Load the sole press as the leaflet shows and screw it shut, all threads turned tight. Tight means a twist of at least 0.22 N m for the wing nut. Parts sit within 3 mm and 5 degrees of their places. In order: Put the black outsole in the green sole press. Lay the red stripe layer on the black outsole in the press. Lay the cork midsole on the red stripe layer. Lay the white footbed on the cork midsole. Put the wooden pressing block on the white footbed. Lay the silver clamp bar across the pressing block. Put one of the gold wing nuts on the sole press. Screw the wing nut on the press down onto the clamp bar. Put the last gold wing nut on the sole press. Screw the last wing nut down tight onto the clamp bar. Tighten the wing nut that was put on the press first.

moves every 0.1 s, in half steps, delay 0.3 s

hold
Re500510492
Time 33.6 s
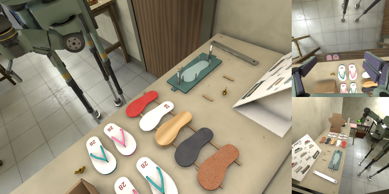C549 R383588376500600501581500559120e313565418

Re499524478
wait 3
B501501500
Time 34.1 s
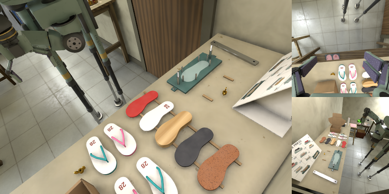C549 R383588375500600500581500559120e313567416

B504505501
B510511503
B516518505
B521524507
B525529508
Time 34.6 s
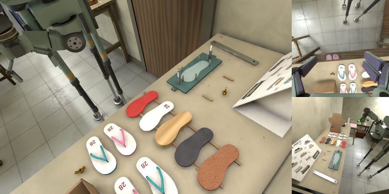C549 R385588375500600501581500559120e315568415

B528534509
B531537510
B534540511
B536541511
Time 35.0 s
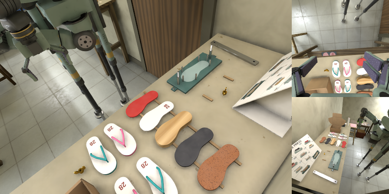C549 R402588375500600500580500560120e329568413

B535540511
B535541511
B533539511
B531536510
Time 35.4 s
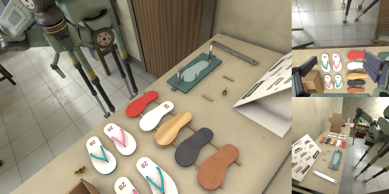C549 R429588375500600500578500563120e354568411

B528532509
B524529508
B520524507
B516519505
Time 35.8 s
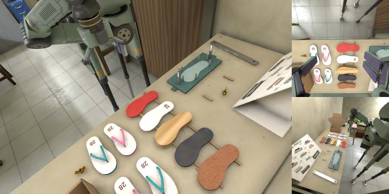C549 R455588375499600500576500566120e380568409

B511512503
B505506501
hold
hold
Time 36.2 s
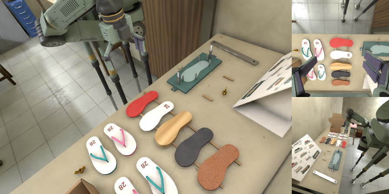C549 R470588376499600500574500567120e396568409

hold
hold
hold
hold
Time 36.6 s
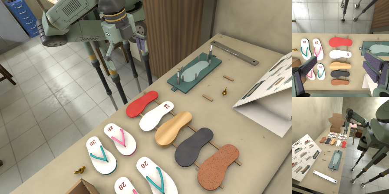C549 R471588377500600500574500567120e398568409

R508506492500504500460
R520514481500508500460
R537528467500518500460
R551540453500530500463
R563548442500544500500e539476467
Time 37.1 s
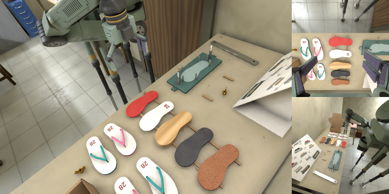C549 R473589375500600500576500565117e398568408

R566552438500556500500e547484457
R568554434498566498500e551504445
R570554434498570498500e555506445
R572556434498576498500
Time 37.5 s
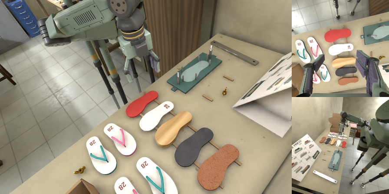C549 R484598365499600501590500543084e405565401

R568552436498574500500
R566550438498568500500e561512452
R566552438498562498500e563532446
R566554438498552498500e563532452
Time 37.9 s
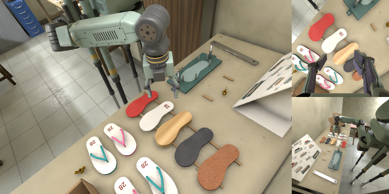C549 R499610351500600501600501491077e417564390

R566554438498546498500
R561552444498542500500
R551546453498538500500
R537538465498530498500
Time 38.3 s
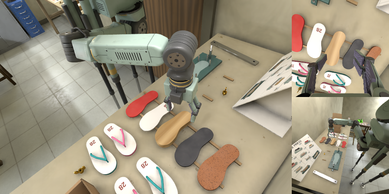C549 R514621337500600501587501450077e432569379

R525530475498524498500
R516524484498516500500
R508518492498508500500
hold
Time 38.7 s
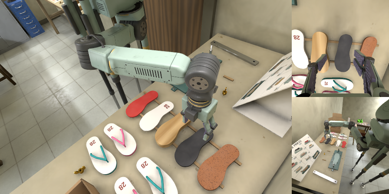C549 R524630328500600501571501429077e444573372

R500502500
hold
hold
hold
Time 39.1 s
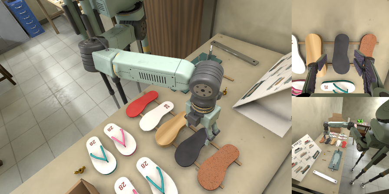C549 R525634326500600500566500425077e447575371

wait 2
R500508498
R498520496
R496538494
R496550494
R498550496
R498542498
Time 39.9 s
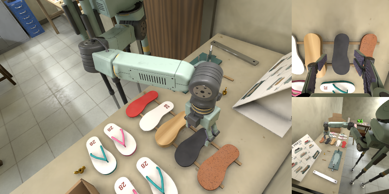C549 R525636326500600500567500425077e447576371

R500530500
R500520500
R500510502
hold
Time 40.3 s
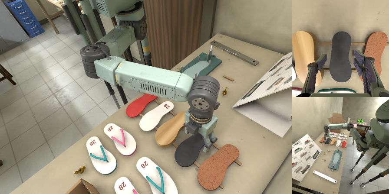C549 R524646325500600500567500425077e446581370

hold
R500500498500500500478
hold
R500500500
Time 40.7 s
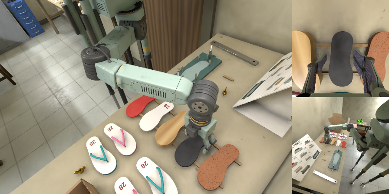C549 R524648325500600500567500425077e446582370

hold
hold
hold
hold
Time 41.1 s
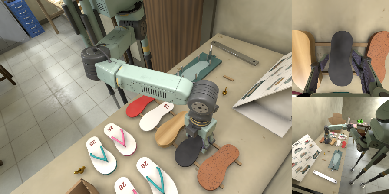C549 R524648325500600500567500425063e446582370

hold
R500486502500500500494
R500470506
R505452524
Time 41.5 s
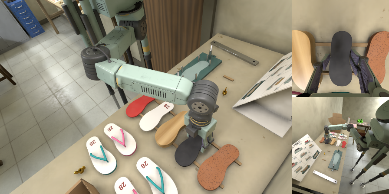C549 R524648325500600500567500425059e446582370

R509440550
R516448580
R518464596
R521472608
